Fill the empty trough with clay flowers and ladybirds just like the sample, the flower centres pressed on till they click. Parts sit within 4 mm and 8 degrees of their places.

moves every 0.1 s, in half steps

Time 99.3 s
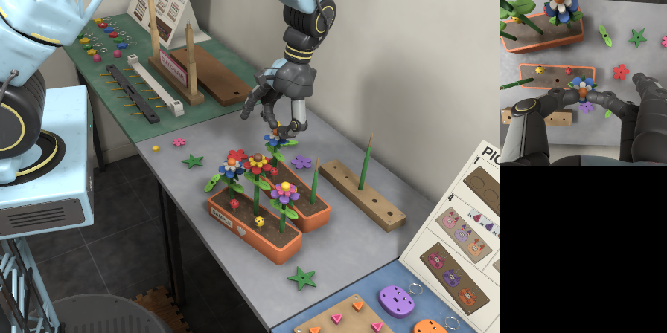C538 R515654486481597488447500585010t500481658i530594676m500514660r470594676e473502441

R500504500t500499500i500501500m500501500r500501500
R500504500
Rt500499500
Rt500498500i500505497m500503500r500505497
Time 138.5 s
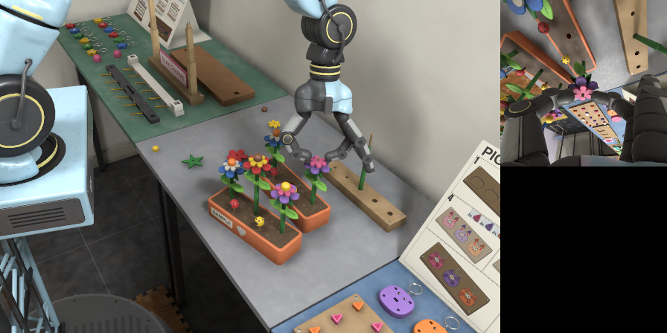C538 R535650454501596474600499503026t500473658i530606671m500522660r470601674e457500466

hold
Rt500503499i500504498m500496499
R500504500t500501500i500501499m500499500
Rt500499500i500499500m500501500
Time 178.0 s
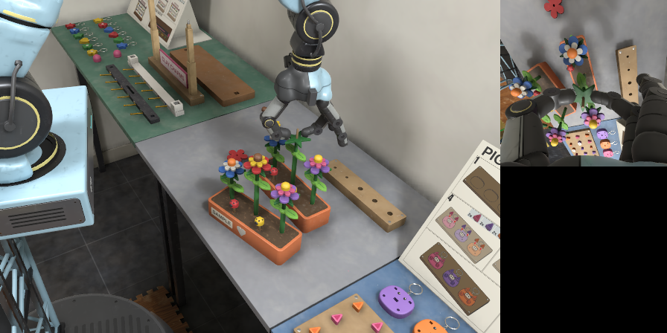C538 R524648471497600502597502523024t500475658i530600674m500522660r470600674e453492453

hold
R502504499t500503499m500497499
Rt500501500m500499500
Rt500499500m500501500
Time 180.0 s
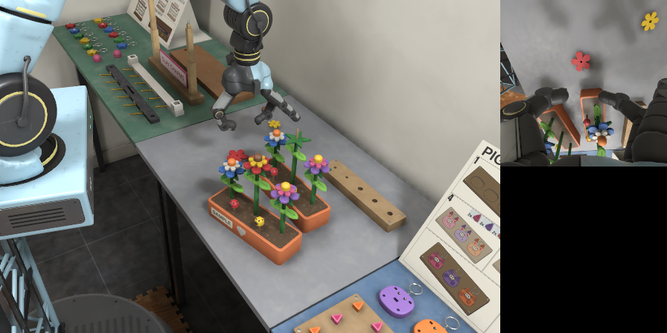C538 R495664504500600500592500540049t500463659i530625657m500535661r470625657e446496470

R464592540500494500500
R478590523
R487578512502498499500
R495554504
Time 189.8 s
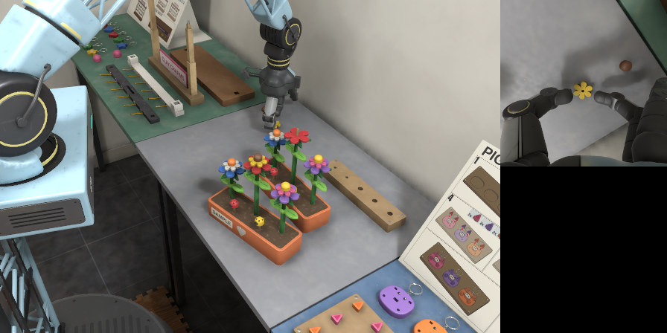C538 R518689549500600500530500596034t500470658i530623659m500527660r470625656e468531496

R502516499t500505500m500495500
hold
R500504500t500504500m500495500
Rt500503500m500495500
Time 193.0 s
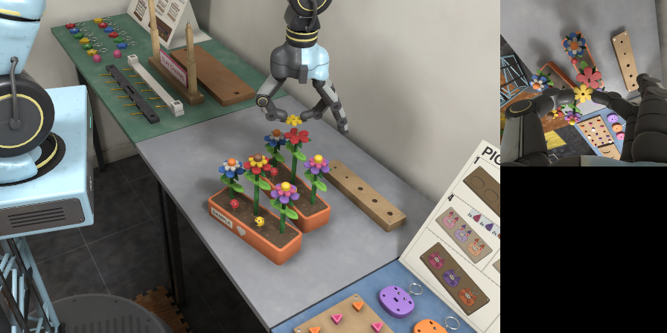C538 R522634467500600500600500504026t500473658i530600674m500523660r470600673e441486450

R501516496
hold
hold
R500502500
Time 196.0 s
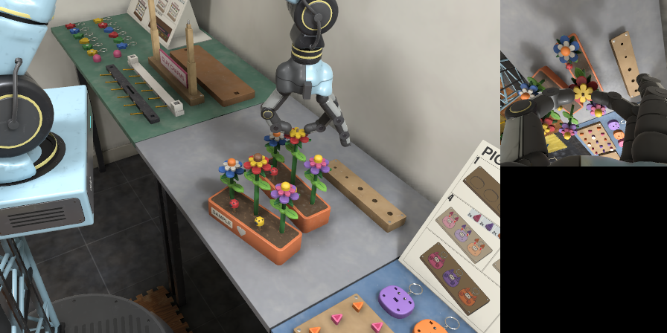C538 R525643469500600501600500503027t500473658i530600674m500523660r470600673e449490454

R500498500t500496500i500510494m500504500r500510494
R500488500t500497500i500516490m500504500r500515491
R499482504t500499500i500516489r500515490
R497484526500502500500i500514489r500512491
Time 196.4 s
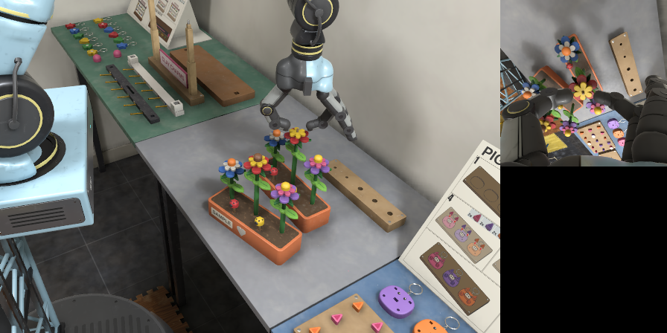C538 R525640470500600501600500503034t500470658i530614666m500527660r470613666e447489454

R494494550500506500500i500510492r500510493
R487516577498510501500
R486536594498512501500t500503500i500504497m500498500r500504496e496520557
R487546602500512500500t500505500m500494500e499528565
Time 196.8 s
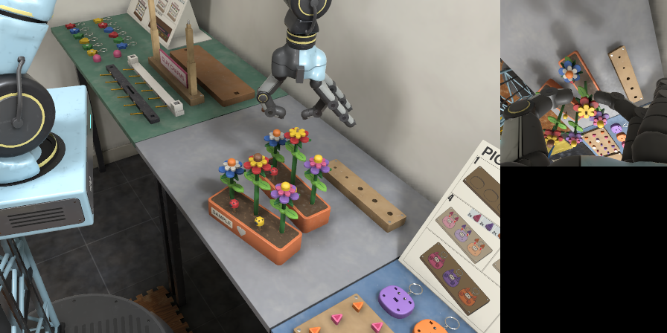C538 R523641482499600501600501497034t500470658i530624658m500527660r470623658e446492462

R484548601500512500500
R484546599500512500500t500504500
R484546601502512499500t500500499m500497499
R484546601501512498500t500503497i500497503m500492496r500502498
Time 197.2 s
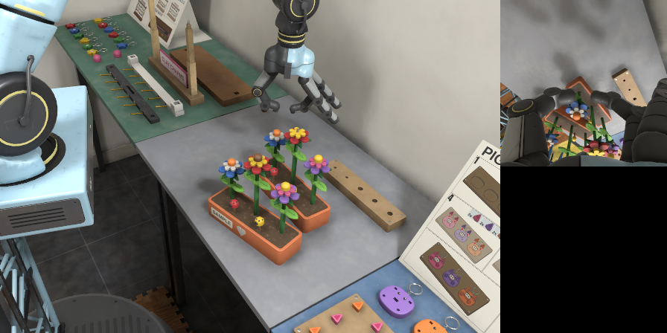C538 R520651503499600500599501488023t500475658i530625657m500522660r470619662e448500476

R486544600501512498500t500501500i500499500m500499500r500505495
R486544600502512499500t500501500m500498500r500505495
R485546598500512500500i500502498m500504502r500505496
R485546598500512500500
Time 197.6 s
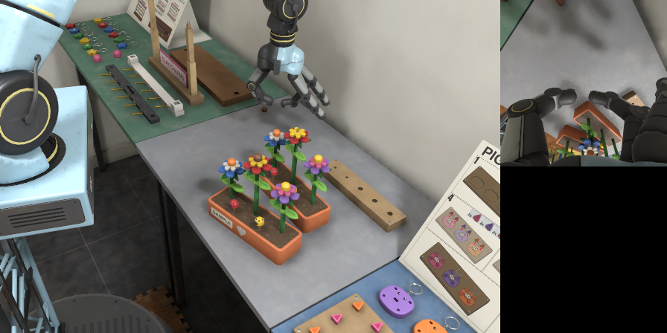C538 R517661528500600500598500478019t500476658i530624657m500519659r470619662e447510491

R484546601502512499500r500505496
R486546600502512499500m500501500r500504496
R485544598501512498500
R485544598501512498500r500503497e478552559
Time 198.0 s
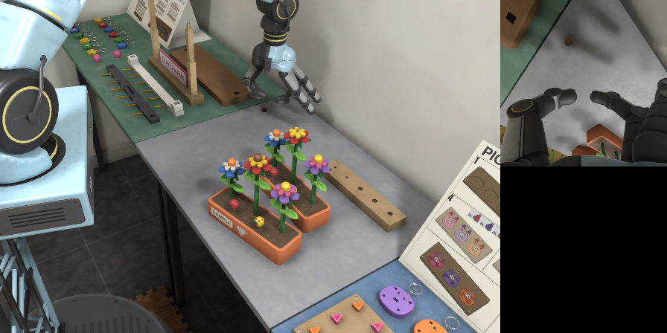C538 R514670547500600500595500470021t500477657i530625657m500521660r470622659e445522504

R486544594502512499500r500504496
R489544581500510500500t500500501
R491542561502508499500
R493534533502504499500r500503497
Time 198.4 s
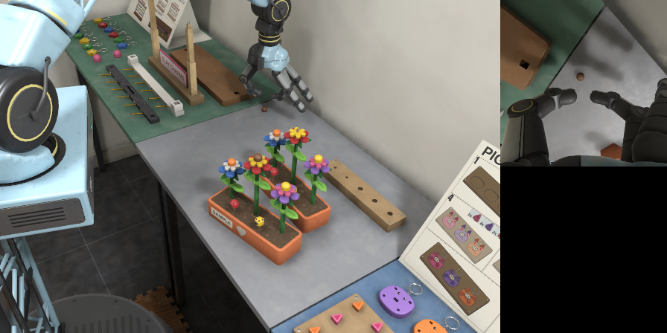C538 R511680567500600499592500462021t500476658i530625657m500521660r470622660e443535515

R497526511
R501514502
Rr500503497
hold
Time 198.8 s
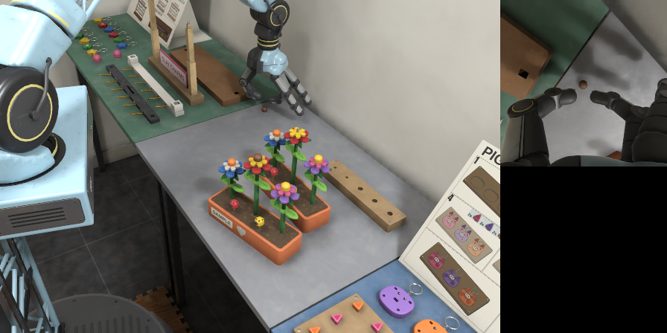C538 R511683568500600500592500461021t500477658i530625657m500521660r470620661e444537517

R499502498
R499504498r500503497
R500512500
R501520502r500503497
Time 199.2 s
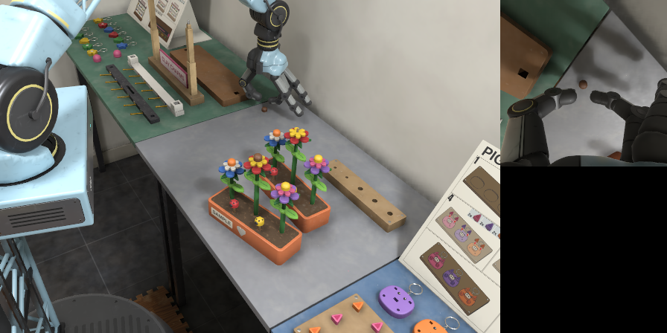C538 R511684568500600500592500461021t500477658i530625657m500521660r470619662e444538517

R501528502r500503497
R502532499r500503497
R502528499r500503497
R500518500t500502500m500498500r500508493
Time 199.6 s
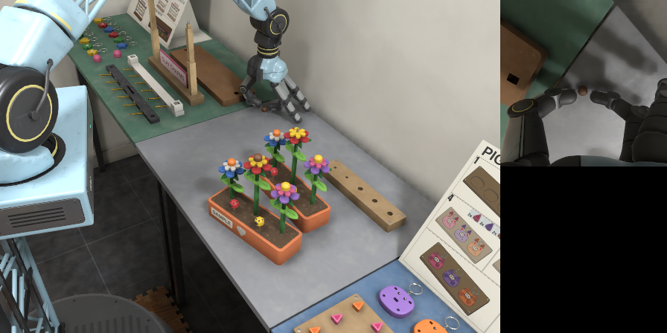C538 R511689569500600500592500462021t500477658i530625657m500521660r470617664e446541518

R500508500t500505500m500495500
R500506500
Rt500504500m500495500
Rt500504500m500495500r500503497
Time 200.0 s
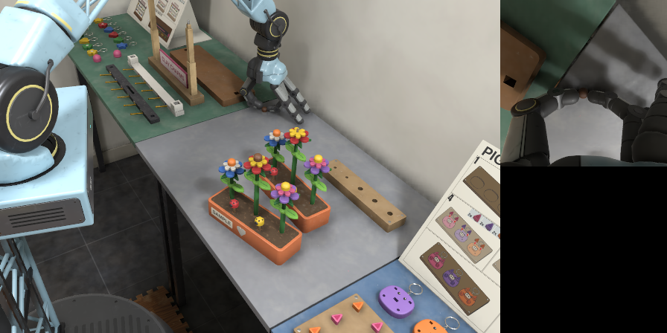C538 R511691569500600500592500461013t500480658i530625657m500517660r470622659e446542519

Rt500500499m500499500
R499500498i500499501m500498498r500502498
R499494498t500501498i500494505m500495497r500499500
R502486499i500493506m500496498r500498502
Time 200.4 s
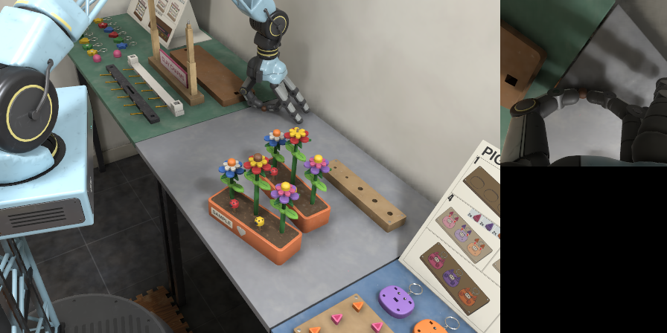C538 R511690569500600500592500461011t500481658i530623658m500515660r470620661e446542518

R501472498t500503498i500492506m500496498r500497502
R502456491t500504499i500492506m500495498r500498502
R505434474500496500500t500504498i500492506m500494497r500497502
R509424453500490500500t500505498i500492505m500493497r500497502
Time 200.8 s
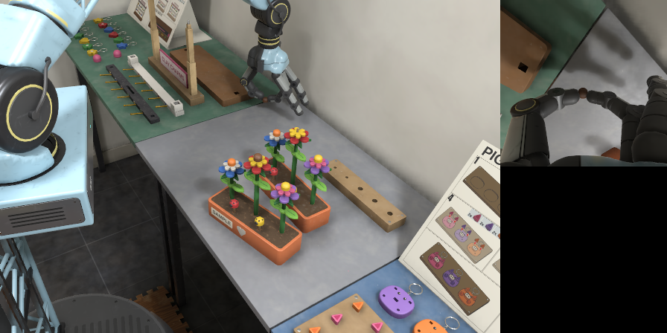C538 R511681566500600500593500462011t500481658i530613666m500515660r470614666e444535515

R512428430500484500500i500492505r500496503
R515442410500482500500i500492505r500493505
R518452401498480501500i500492505m500492496r500494504e505432438
R518456401498480501500i500492505r500498501e505438438
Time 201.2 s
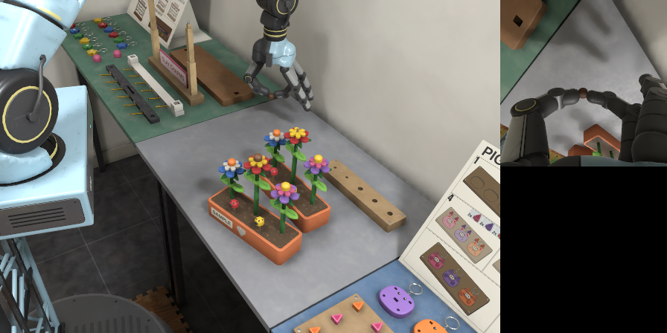C538 R515667549501600501597499475010t500481658i530604672m500515660r470608670e445519502

R516458401498480501500i500493504r500499500e505440434
R518458399498480501500r500498501e504440430
R518456399499480502500r500495503e504444430
R518456401499480502500r500494503
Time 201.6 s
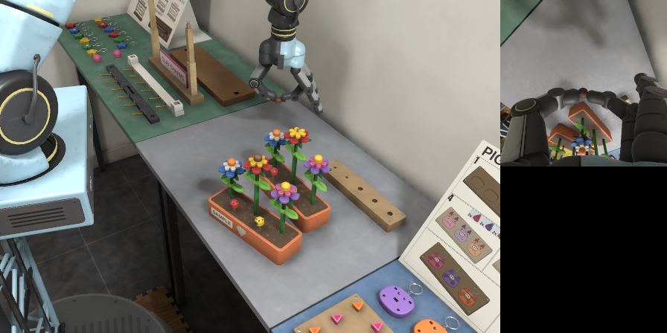C538 R519656525500600500600500491010t500481658i530597676m500515660r470604672e447508488

R518458401500480500500
R518458401500480500500
R516456401498482501500i500499500r500496502
R518458401498482501500
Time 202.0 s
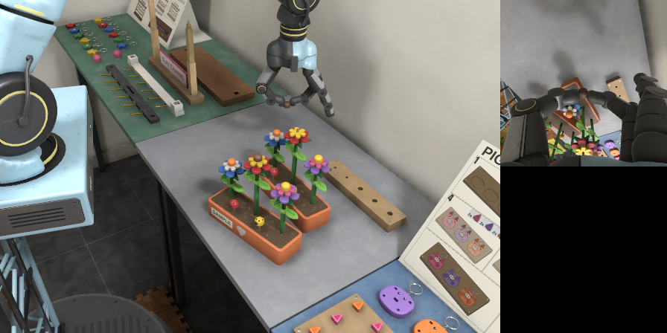C538 R522647503501600501600499506010t500481658i530596676m500515660r470599675e448498473

R518458401498480501500
R518458399498480501500i500499500r500497501
R516458401498480501500
R518460405500480500500
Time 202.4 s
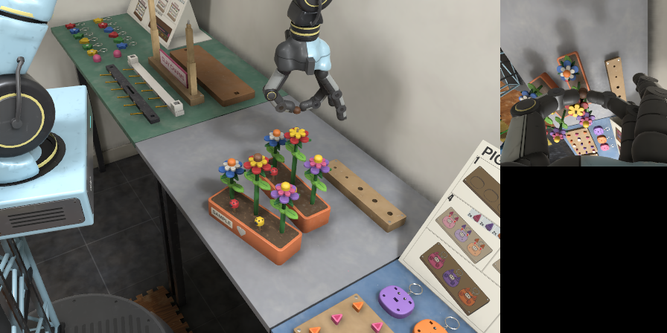C538 R526638485501600500598499519010t500481658i530595676m500515660r470595676e446491458

R517468416500484500500
R513482431498488501500
R507502460498492501500
R504516484
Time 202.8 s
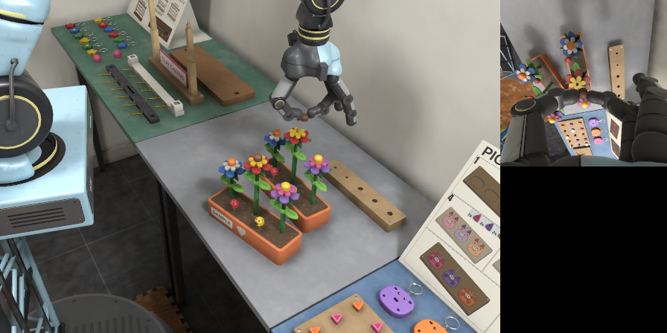C538 R528635470500600501596499529010t500481658i530595676m500515660r470595676e446488450

R501516496
hold
hold
hold
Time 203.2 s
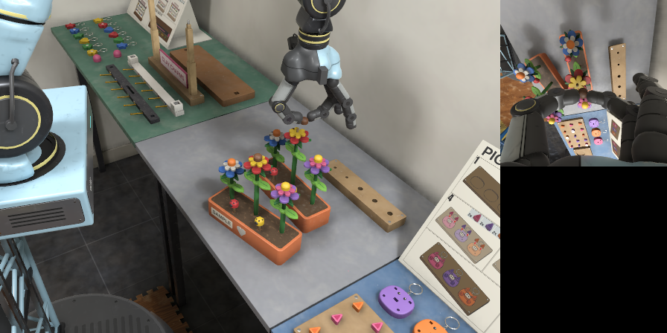C538 R528636470500600500596500529010t500481658i530595676m500515660r470595676e447488450

R494504500
R487508500502500501500
R485508498
R487508500502500501500
